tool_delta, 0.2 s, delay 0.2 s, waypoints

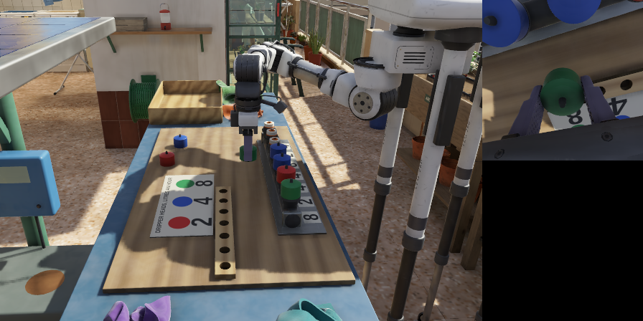R 18 437 991, 0 100 0, -1 0 -100, 45. Base. Camera 548, 0 42 91, 100 0 0

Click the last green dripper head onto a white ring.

R553423460500501500490 B499500500
